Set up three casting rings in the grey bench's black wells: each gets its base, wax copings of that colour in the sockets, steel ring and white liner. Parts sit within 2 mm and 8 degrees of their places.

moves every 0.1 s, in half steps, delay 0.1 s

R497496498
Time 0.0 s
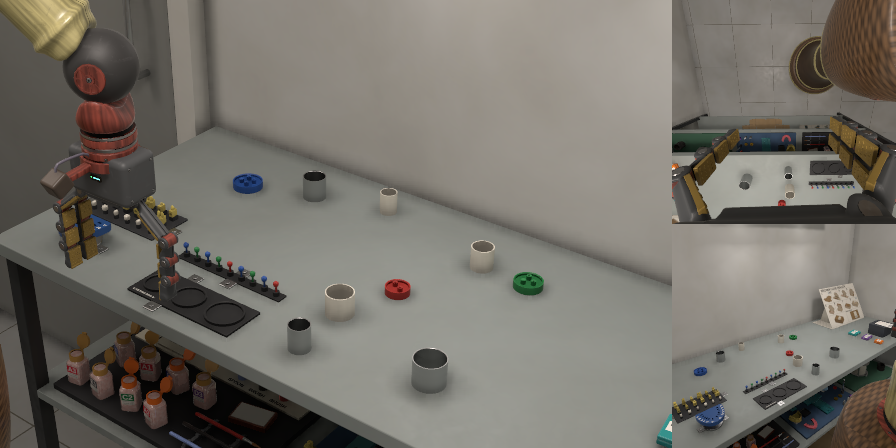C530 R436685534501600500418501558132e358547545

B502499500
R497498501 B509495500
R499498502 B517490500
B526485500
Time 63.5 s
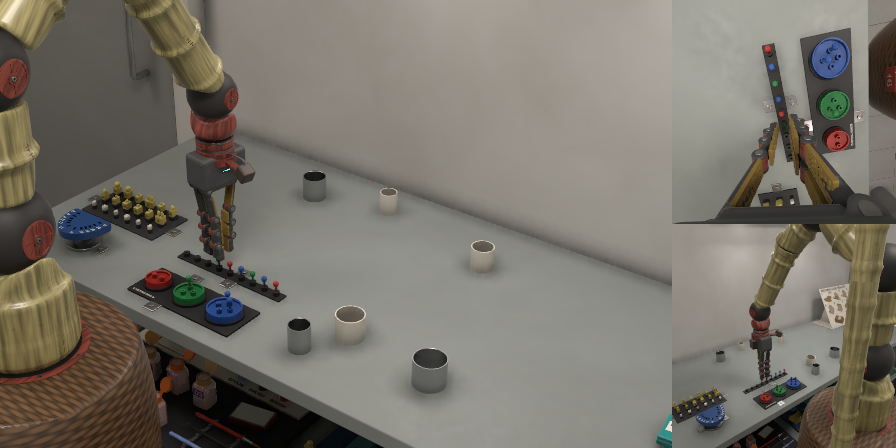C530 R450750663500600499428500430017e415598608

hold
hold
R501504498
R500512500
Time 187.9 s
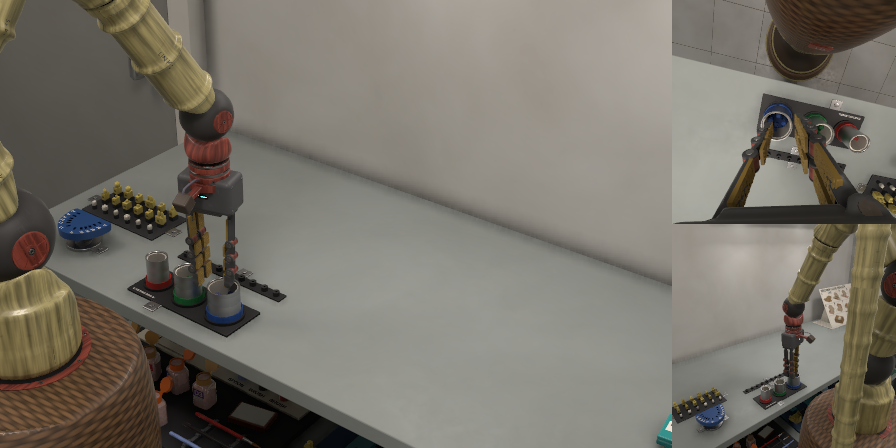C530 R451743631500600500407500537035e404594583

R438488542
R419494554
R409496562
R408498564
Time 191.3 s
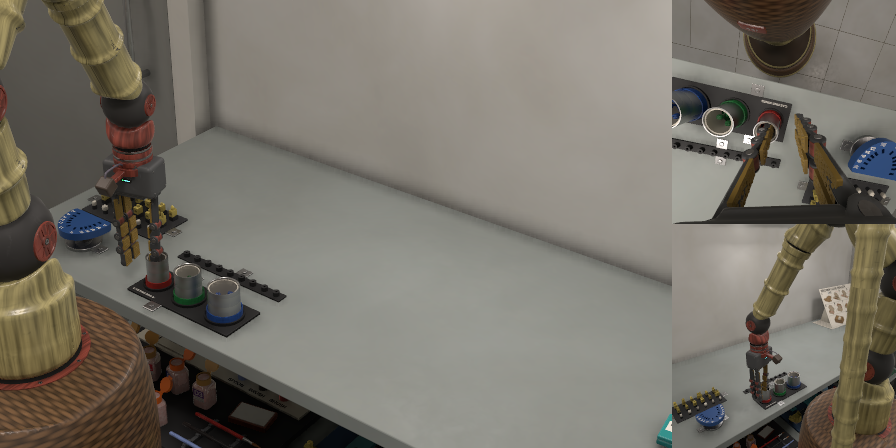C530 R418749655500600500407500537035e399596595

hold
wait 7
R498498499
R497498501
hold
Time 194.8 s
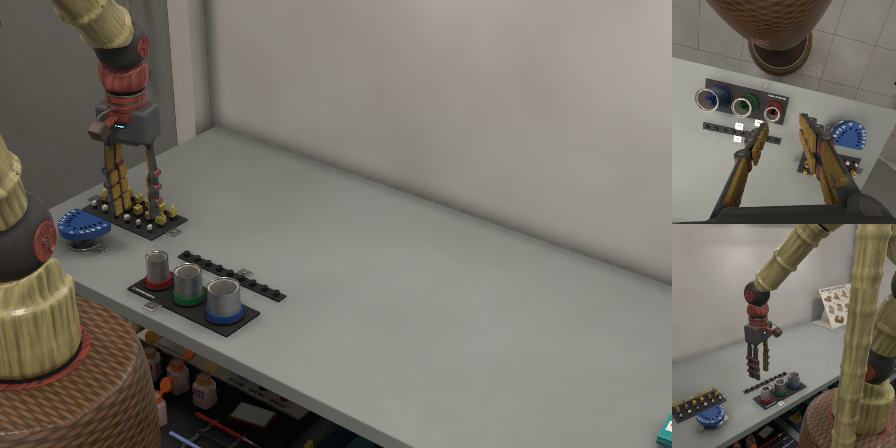C530 R417722654500600501407500537059e392588576

hold
R502498497
hold
hold
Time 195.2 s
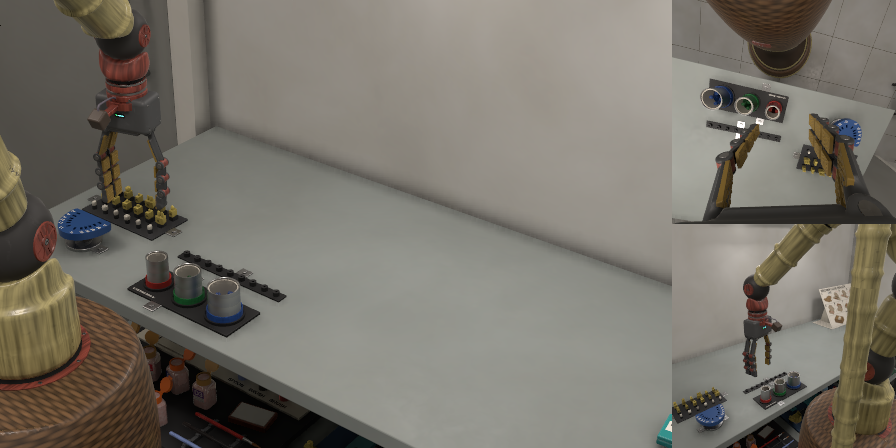C530 R418721655500600500407500537080e392588576

hold
hold
hold
hold
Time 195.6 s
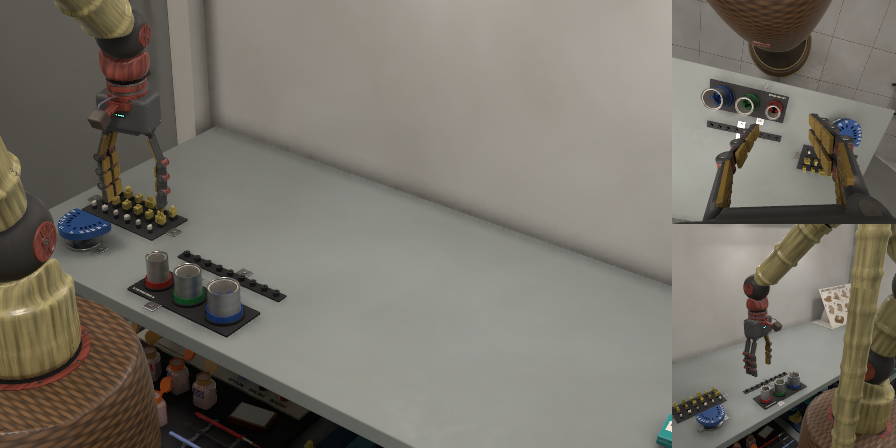C530 R418720655500600500407500537080e392588576

hold
hold
hold
hold
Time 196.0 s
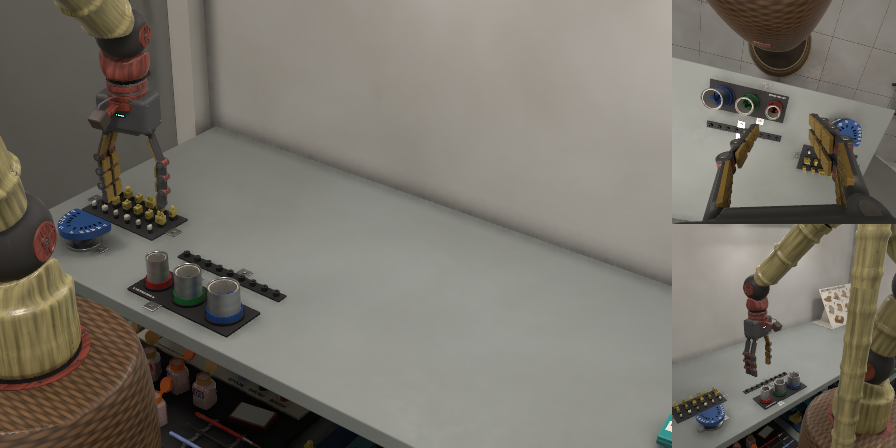C530 R418720655500600500407500537080e392588576

done
